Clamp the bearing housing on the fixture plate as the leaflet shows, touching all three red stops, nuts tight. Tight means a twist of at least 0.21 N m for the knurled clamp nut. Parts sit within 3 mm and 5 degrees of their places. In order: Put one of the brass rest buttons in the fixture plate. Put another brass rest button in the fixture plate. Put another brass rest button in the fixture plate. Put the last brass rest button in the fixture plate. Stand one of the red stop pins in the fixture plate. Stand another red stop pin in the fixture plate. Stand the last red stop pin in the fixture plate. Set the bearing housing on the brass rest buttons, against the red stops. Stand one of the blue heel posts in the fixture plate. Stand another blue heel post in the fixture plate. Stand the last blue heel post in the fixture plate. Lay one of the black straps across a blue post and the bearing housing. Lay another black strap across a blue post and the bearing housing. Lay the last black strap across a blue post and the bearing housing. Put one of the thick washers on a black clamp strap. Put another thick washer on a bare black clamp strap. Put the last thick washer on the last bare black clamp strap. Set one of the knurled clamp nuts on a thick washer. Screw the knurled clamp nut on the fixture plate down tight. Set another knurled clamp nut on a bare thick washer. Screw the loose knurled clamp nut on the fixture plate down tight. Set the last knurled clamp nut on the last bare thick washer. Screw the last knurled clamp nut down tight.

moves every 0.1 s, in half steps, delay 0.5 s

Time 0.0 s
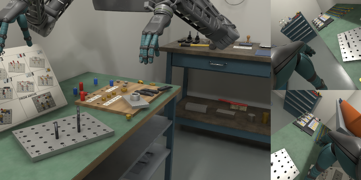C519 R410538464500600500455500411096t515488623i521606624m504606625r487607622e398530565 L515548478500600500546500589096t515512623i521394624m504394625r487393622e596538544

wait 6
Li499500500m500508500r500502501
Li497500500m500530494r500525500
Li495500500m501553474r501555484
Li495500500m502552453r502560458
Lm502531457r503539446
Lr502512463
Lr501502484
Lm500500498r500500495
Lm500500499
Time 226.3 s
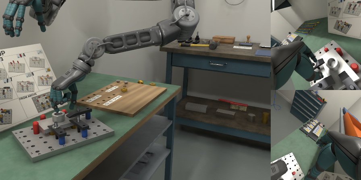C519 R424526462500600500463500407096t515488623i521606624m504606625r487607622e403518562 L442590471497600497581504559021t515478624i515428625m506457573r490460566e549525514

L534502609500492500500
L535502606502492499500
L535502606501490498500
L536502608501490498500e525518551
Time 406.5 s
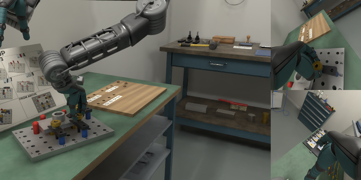C519 R429526417500600500478500403096t515488623i521606624m504606625r487607622e393518512 L453597468500600500464500407024t516473624i524434625m506434625r490459559e515515482

L500500500500412500500t500504499i500497499m500497499
L502500500500388500500t500503500
L502502500500384500500
L502502500500386500500m500498500r500501503e594526494
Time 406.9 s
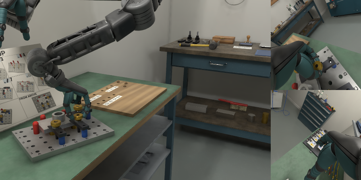C519 R429526417500600500478500403096t515488623i521606624m504606625r487607622e393518512 L453597468500600500417501444026t516474624i524432625m506433626r490459558e505512483

L502502500500386502500t499501501i500499501r500501505
L502502500500386502500m500498501r500501506
L502502500500384500500t499496501i500503501m500504501r500500505
L500502500498384500500t500494500i500505500
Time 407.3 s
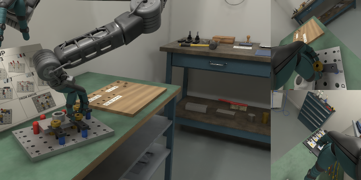C519 R429526417500600500478500402096t515488623i521606624m504606625r487607622e393518512 L452597468500600500476500403033t516478624i524429625m506430625r490459559e515516482

L502500500498392502500i500505500m500505500e601516534
L500500502498432502500t500494499m500503499
L498500502500474502500t501489497i499505499m500504498r500500497
Lt502485496i499507498m500507497
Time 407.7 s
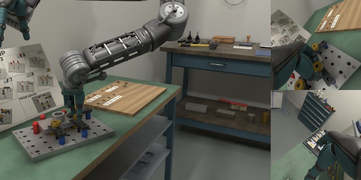C519 R429526417500600500478500402096t515488623i521606624m504606625r487607622e393518512 L452597468500600501546500411036t515479625i524428625m506428625r490460564e532520483

Lt502487496i499505498m500505498r500500497
Lt502489497m500503499r500500497
L498500502498504500500t502488497r500500497
L498500502498512500500t502485496i499506498m500505498r500500497
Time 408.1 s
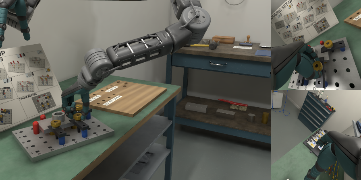C519 R429526417500600500478500402096t515488623i521606624m504606625r487607622e393518512 L453597468500600500589500454027t514475625i524432626m506432625r490460566e551524489

L498500502500548500500t502484496r500500497
L498500502502588500500
L498498502502612500500r500499498
L499498504502616500500
L499498504502616498500
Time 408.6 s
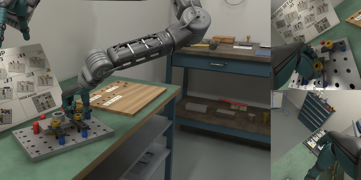C519 R429526417500600500478500403096t515488623i521606624m504606625r487607622e393518512 L453597468500600500589500454025t515474624i524433625m506434625r490460561e551524489

L499498504500616498500t501485496i499507499r500499499
L500498502500616498500e397466497
L500498502500616498500
L500496500500616498500i499508498r499499499
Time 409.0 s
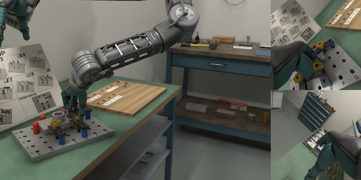C519 R429526417500600500478500403096t515488623i521606624m504606625r487607622e393518512 L452597468499600500544500410025t515473624i524433625m506434624r490459558e532520483

L500496500500608498500t500489497i499506498m500504499r500499499
L502496498500568498500t500496499i500502499m500501499
L500496498500518498500t500501500i500499500m500499500r501501501
L502498498498456500500t500504500i500497500m500497500r500501501e511500495
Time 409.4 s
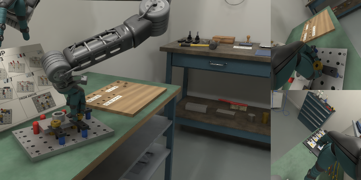C519 R429526417500600500478500403096t515488623i521606624m504606625r487607622e393518512 L452598468499600500474500404025t516473624i524433625m506434624r490458557e515516482

L502500498498410500500t500505500i500496500m500496500
L504502498500388500500t500504500
L502502502500384500500r500501503
L500502502500386500500m500498500r500501505e596526494
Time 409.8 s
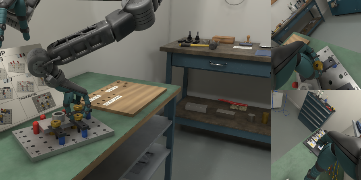C519 R429526417500600500478500403096t515488623i521606624m504606625r487607622e393518512 L452597468500600501417501444026t516473624i524432625m507433625r490457556e505512483

L502500498500386502500t500501500r500502506
L502500498500384502500r500501506
L502502500500384502500t499495500i500505500m500504500r500500505
L500502502498386502500t500496500
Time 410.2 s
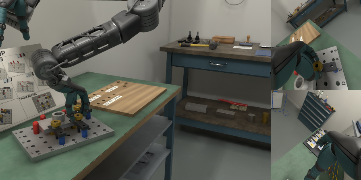C519 R429526417500600500478500402096t515488623i521606624m504606625r487607622e393518512 L452597468500600500456500410034t516478624i524428625m507429625r490458557e511514482

L500500502498394502500t500496500e601518534
L500500502500432502500t500499500i499500500m500499500
L498500502500484502500t500495499i499502500m500501500r500500499
L496500500500544500500t501489498i499505499m500504499r500500497
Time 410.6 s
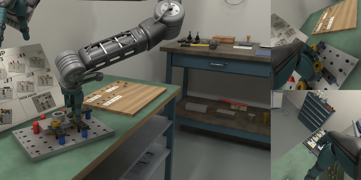C519 R429526417500600500478500403096t515488623i521606624m504606625r487607622e393518512 L452597468501600500537500407036t515479624i524427625m507427625r490460563e532520483

L498500500500590500500t501488497
L496498500500612502500t501488497i499506498m499504498r500500497
L496498502500618500500m499504498r500500497
L496498502500618500500t499486496i499508498m500506498
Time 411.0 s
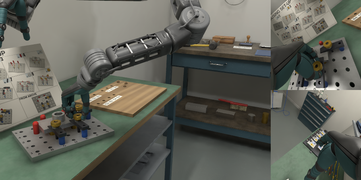C519 R429526417500600500478500402096t515488623i521606624m504606625r487607622e393518512 L453597468500600501588500452029t515475624i524431625m507431625r490460566e551524489

L496496502502618500500r500500497e381462486
L496496502502618498500t498486496r500500497
L496496502500618498500m500505499
L496496502500618498500r500499497
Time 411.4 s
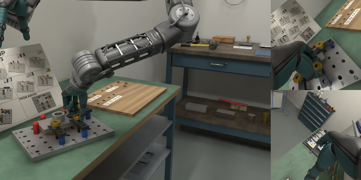C519 R429526417500600500478500403096t515488623i521606624m504606625r487607622e393518512 L453598468500600500554500416025t517473624i523432625m506433624r490459563e538522484

L496496500500610498500t498490498i499506499m500504499r500499498
L496496500502570498500t500496499i500502499m500501499r500500501
L498496500502520500500t500501500i500499500m500499500
L498498500500458500500t500504500i500497500m500497500e511500495
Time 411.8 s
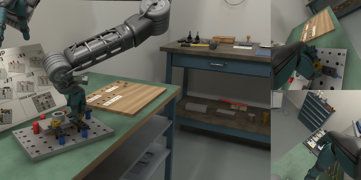C519 R429526417500600500478500403096t515488623i521606624m504606625r487607622e393518512 L453598468500600500464500407024t517473624i523433625m506433624r490459559e511514482

L500498502498412500500t500504500i500497500m500497500
L502500500500390500500
L504502500500386500500
L502502500500384500500t499502500i500499500m500499500r500501503e594526496
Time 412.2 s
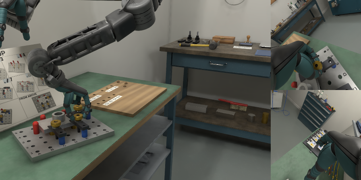C519 R429526417500600500478500403096t515488623i521606624m504606625r487607622e393518512 L453598468500600500418501443026t517473624i524432625m506432625r490459558e505512483

L502502500500384500500m500499500r500501505
L502502500500386502500i500499500m500499500r500500505
L502502500500386502500t499496500i500505500m500504500r500500504
L502500500498386502500i500505500e615524530
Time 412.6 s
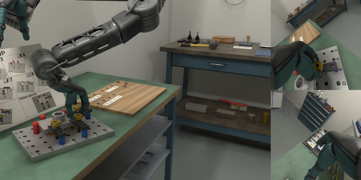C519 R429526417500600500478500403096t515488623i521606624m504606625r487607622e393518512 L452597468500600500456500410032t517477624i524429625m506429625r490459559e511514482

L502500500498392502500i500505500m500504500
L500500502500430502500t499500500i500501500m500500501
Lt501494499i499503499m500502499r500500499
Lt501488497i499505498m500505498r500500497
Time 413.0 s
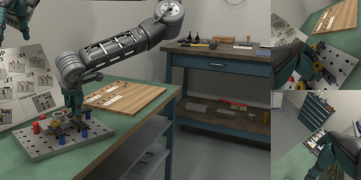C519 R429526417500600500478500402096t515488623i521606624m504606625r487607622e393518512 L452597468501600500537500407035t516478624i524428625m506428625r490460563e532520483

Lt501485496i499506498m500506497
Lr500500497
L498500500500502500500t501486497i499508499m500505499r500500497
L498500500500512500500
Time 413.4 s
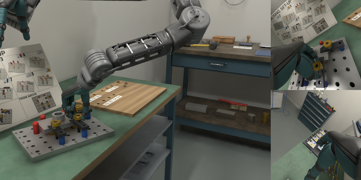C519 R429526417500600500478500402096t515488623i521606624m504606625r487607622e393518512 L453597468500600501588500453028t515475624i524432626m506432625r490460566e551524489

L498500500500548500500t501489498i499506499m500504500r500500497
L498500500500588500500t500487497i499507498m500504499r500499497
L498500500500612500500
L498500502500612500500t500488497i499506498r500499498
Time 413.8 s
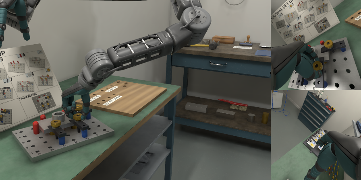C519 R429526417500600500478500402096t515488623i521606624m504606625r487607622e393518512 L453597468500600501589500454025t515473624i524433625m506434624r490460563e551524489

L498498500500586498500t499489497r500499498
L498498500500556498500m500503499
L500500500500542498500m500504498r500499499e455482491
L500498500500540500500t499487496i499507498r500498499
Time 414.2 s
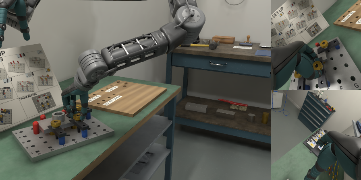C519 R429526417500600500478500403096t515488623i521606624m504606625r487607622e393518512 L453597468500600500570500428024t516473624i524433625m506434625r490460559e543523486

L498498500500538500500t500489497i500506499
L498498500500542498500t499491498i500505499m500503499
L498498500500568498500t499489498i499506499m500504499
L498498500500598500500t499491498i499505499m500503499
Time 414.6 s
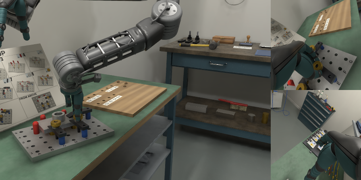C519 R429526417500600500478500403096t515488623i521606624m504606625r487607622e393518512 L452597468500600500515500401025t516474624i523433625m506434625r490458556e526519482

L498498500500612500500t500490498i499506499m500504499
L498498500500608498500t500492498i499505499m500504499e452478504
L498498498500570498500t500497500i500502500m500501500
Lt500501500i500499500m500499500
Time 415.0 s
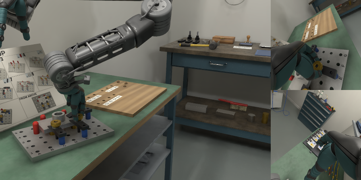C519 R429526417500600500478500403096t515488623i521606624m504606625r487607622e393518512 L453598468500600500486500401025t515473624i524433625m506434624r490456555e518516481

Lt500504500i500497500m500497500
Lt500505500i500496500m500496500
L500500500500498500500
L502500500500490500500
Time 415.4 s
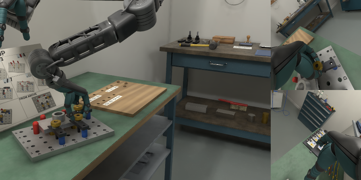C519 R429526417500600500478500403096t515488623i521606624m504606625r487607622e393518512 L453598468500600500423500436025t515473624i524432626m507433625r490456555e505512483

L502502502500452500500r500501503
L502502500498410500500t500501500m500499500r500503506
L502502500500388500500r500503506
L502500500500386502500r500502506e579522488
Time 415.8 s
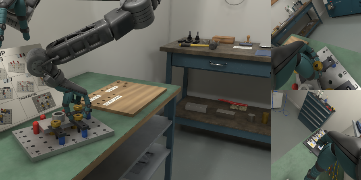C519 R429526417500600500478500403096t515488623i521606624m504606625r487607622e393518512 L452597468500600500416501445031t516476624i524429626m507430625r490456555e504511483

L502502500500386502500r500501505
L502500498500384500500r500500504
L502502500500384500500
L500502500498386502500t500495500i500506500m500505500e620526522
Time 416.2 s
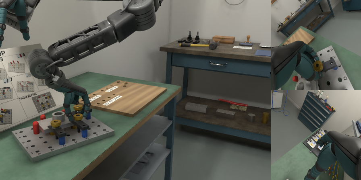C519 R429526417500600500478500403096t515488623i521606624m504606625r487607622e393518512 L452598468500600500438500421035t516478624i524427626m507428625r490458558e507513483

L502502500498386502500
L500500500498392502500m500505500
L500498502500432502500i499503499m500501499
L498498502500484502500t500493498i499505498m500503498r500500498
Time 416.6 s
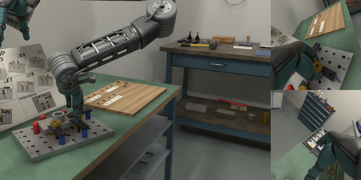C519 R429526417500600500478500402096t515488623i521606624m504606625r487607622e393518512 L452598468501600500517500401036t515479624i524427626m507427625r490460565e526519482

L498500500500544502500t501487497i499507498m499505498r500500497
L498500500500590500500t501485496i499507498m499506498
L496498500500612500500t501485496i499508498m500506498r500500497
L496498500502616500500i499509498r500500497
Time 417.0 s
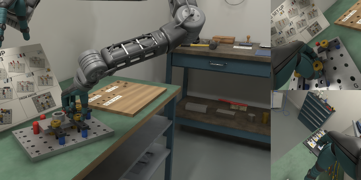C519 R429526417500600500478500402096t515488623i521606624m504606625r487607622e393518512 L453598468501600500587500450028t515475625i524432626m507432626r490460566e551524488

L498498502502618500500t500486496
L498498502500618500500r500500497e385462486
L498498502500616498500
L498496500500616498500
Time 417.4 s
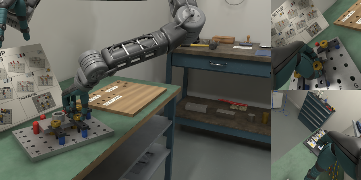C519 R429526417500600500478500403096t515488623i521606624m504606625r487607622e393518512 L453598468500600500570500428025t516473624i524433625m506433624r490460563e543523486

L498496500500618498500m500505499r500499498
L498496500500610498500t499489497i499506498m500504499
L498496498500570498500t500496499i500502499m500502499r499500500
L498496498500518500500t500501500i500499500m500499500r500501501
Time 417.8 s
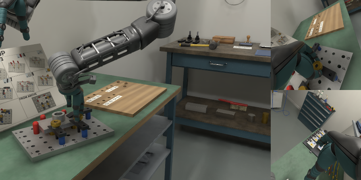C519 R429526417500600500478500403096t515488623i521606624m504606625r487607622e393518512 L453598468499600500494500400024t516473624i524434625m506434624r490460560e520517481

L500498498498456500500t500504500i500497500m500497499e511500495
L500498500498412500500t500505500i500496500m500496499
L502500500500390500500m500497500
L502502502500386500500t500502500
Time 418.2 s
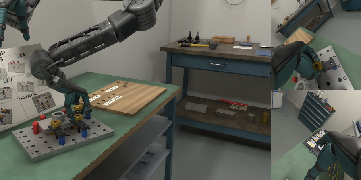C519 R429526417500600500478500403096t515488623i521606624m504606625r487607622e393518512 L453598468500600501424500435024t516473624i524433626m506433625r490459557e505512483

L502504500500384500500i499498500r500500504e596528494
L502502498500384500500t499501501i499499500m500499501r500500505
L502502498500384502500r500500505
L502502500500386502500t499495500i500506500m500504500r500500505
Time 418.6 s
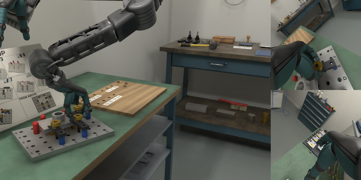C519 R429526417500600500478500403096t515488623i521606624m504606625r487607622e393518512 L452597468500600500438500421031t516476624i525429626m507430624r490460558e507512482

L502502502498386502500m500505500r500500503e615522530
L500500502498392502500t500495500i500506500m500505500
L500498502500430502500t500496499i499501499m500501499
Lt501490498i499504499m500503499r500500498
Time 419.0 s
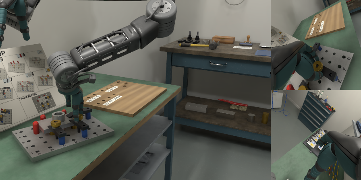C519 R429526417500600500478500403096t515488623i521606624m504606625r487607622e393518512 L452598468501600500517500401035t516478624i524427626m507428625r490460561e526518481

Lt502484496i499506498m499506498r500500497
Lt502487497i499505499m500505499
Lt502485496i499506498m500504498r500500497
Lr500500497
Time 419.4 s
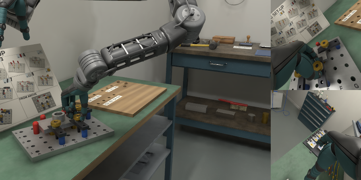C519 R429526417500600500478500402096t515488623i521606624m504606625r487607622e393518512 L453598468501600500583500444028t515475624i524432626m507432625r490460566e548523487

L498502502500512500500
L498502502500550500500r500500497
L496500502500590500500
L497500504500612500500r500499497
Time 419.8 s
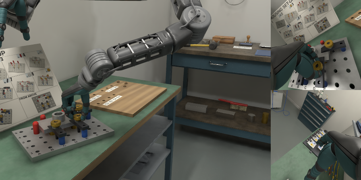C519 R429526417500600500478500403096t515488623i521606624m504606625r487607622e393518512 L453597468500600501589500454025t514474624i523433625m506434625r490460563e551524488

L499500504500616500500
L499500504502616498500
L499500504502616498500r500499499e384464488
L500498504500618498500
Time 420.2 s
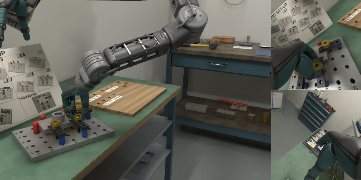C519 R429526417500600500478500403096t515488623i521606624m504606625r487607622e393518512 L453598468500600500576500435025t515473624i523432625m506433624r490460560e548523487

L500498502500618498500
L500498502500618498500t500486496r500499499
L500498500500608498500t500490497i500505499m500503499
L502498498500568498500t500497500i500502500m500501500
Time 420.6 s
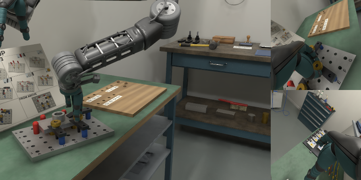C519 R429526417500600500478500403096t515488623i521606624m504606625r487607622e393518512 L452598468500600500505500400025t515473624i523432625m506434624r490459557e526519482

L502498498500518498500t500502500i500499500m500499500r500501501
L502498498498456500500t500504500i499497500m500497500e509500493
L502500498498410500500t500504500i500497500m500497500
L502500498500388500500
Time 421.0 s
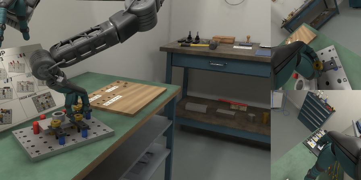C519 R429526417500600500478500403096t515488623i521606624m504606625r487607622e393518512 L452598468499600500423500436025t516472624i524432625m506434624r490457556e505512483

L502502502502386500500m500499500
L500502502500386500500t500502500m500498500r500501504
L502502500500384500500r500501505e611528500
L502500500500384502500m500498501r500501506
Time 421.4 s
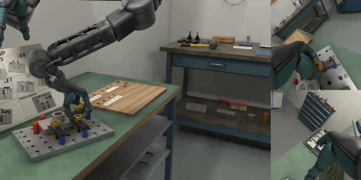C519 R429526417500600500478500402096t515488623i521606624m504606625r487607622e393518512 L452598468500600500431500428030t516475624i523429625m506431624r490458557e505512483

L502500500498386502500t500495500i500504500m500503501r500501506
L500502500498386502500t500495500
L500502500500392502500i500504500m500505500
L500500502500432502500i499500500m500501500
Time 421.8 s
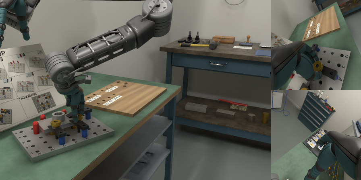C519 R429526417500600500478500402096t515488623i521606624m504606625r487607622e393518512 L452598468501600500506500400034t515478624i524428625m506429624r490459559e520517482

L498500502500484502500t501493498i499502499m500502498r500499498e516498502
L498500500500546500500t501487497i499505499m500505498r500500497
L498500500500590500500t501488497m500504498
L496498502500612500500i500506499m500504499r500500497
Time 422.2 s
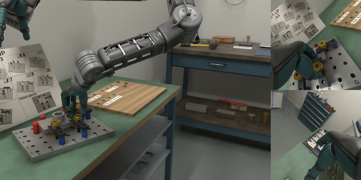C519 R429526417500600500478500402096t515488623i521606624m504606625r487607622e393518512 L452598468501600500578500437029t515475624i524431625m506431625r490460566e543523485

L497498504500616500500t500488497m500505499r500500497
L496498502502616500500t500486496i499508498m500506498
L498498502502616500500i499508498r500500497
L498498502500616498500e393464499
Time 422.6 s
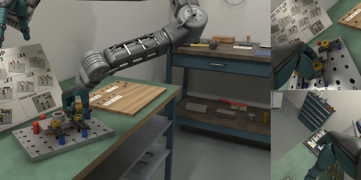C519 R429526417500600500478500402096t515488623i521606624m504606625r487607622e393518512 L453598468500600500576500435025t515473624i523432625m506433624r490460564e548523487

L500496502500618498500t498486496r500499497
L500496500500618498500
L500498500500610498500t496489497i500506498m500503499
L500498498498570498500t498496500i500502500m500501500r500500501
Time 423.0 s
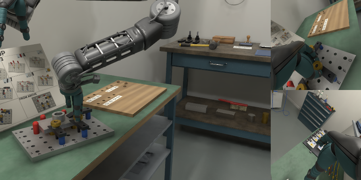C519 R429526417500600500478500403096t515488623i521606624m504606625r487607622e393518512 L452598468499600500505500400025t517473624i523432625m506434624r490460561e526519482

L502500498500474500500t499501500i500499500m500499500r500501501
Lt500504500i500498500m500496500
Lt501504500i499498500m500496500
hold
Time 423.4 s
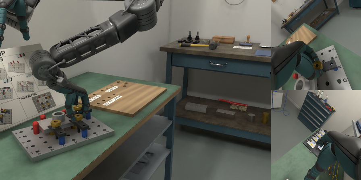C519 R429526417500600500478500403096t515488623i521606624m504606625r487607622e393518512 L452598468500600501429500429024t519472624i523432625m506435624r490459557e507513483

Li500499500m500498500r500500501
Lt499502500i500499500m500497500r500500504
L500500500500494500500t498503500r500500505
L500498502498490500500t497503500i500499500m500498501r500500505
